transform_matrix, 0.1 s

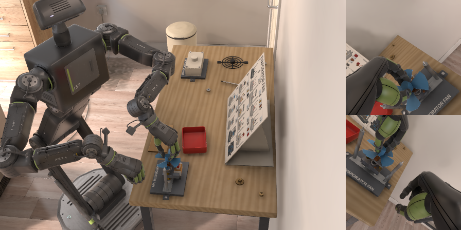R 543 -214 981, 8 5 -100, 84 54 9, 4, tips 15 33 124, 16 61 125, 6 44 74, -10 40 66, -22 39 60. L 568 -62 991, 1 -2 -100, -97 -23 -1, 13, tips 15 -33 124, 24 -62 125, 6 -62 125, -10 -43 56, -22 -42 51. Base. Camera 1350 -926 2193, -49 58 -65, 80 60 -7
right matrix: -0.538 0.839 0.082 0.543 0.843 0.536 0.046 -0.214 -0.005 0.094 -0.996 0.981; gripper: 0.004; thumb: 0.015 0.033 0.124; index: 0.016 0.061 0.125; middle: 0.006 0.044 0.074; ring: -0.010 0.040 0.066; little: -0.022 0.039 0.060
left matrix: 0.228 -0.974 0.015 0.568 -0.973 -0.228 -0.024 -0.062 0.027 -0.009 -1.000 0.991; gripper: 0.013; thumb: 0.015 -0.033 0.124; index: 0.024 -0.062 0.125; middle: 0.006 -0.062 0.125; ring: -0.010 -0.043 0.056; little: -0.022 -0.042 0.051
base: 0.000 0.000 0.000

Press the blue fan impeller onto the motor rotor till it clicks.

right thumb: 0.015 0.034 0.124; middle: 0.006 0.043 0.074; little: -0.021 0.039 0.059
left matrix: 0.227 -0.974 0.015 0.569 -0.973 -0.228 -0.024 -0.062 0.027 -0.009 -1.000 0.987; gripper: 0.000; thumb: 0.019 -0.067 0.108; index: 0.021 -0.043 0.117; middle: 0.005 -0.046 0.118; ring: -0.010 -0.043 0.057
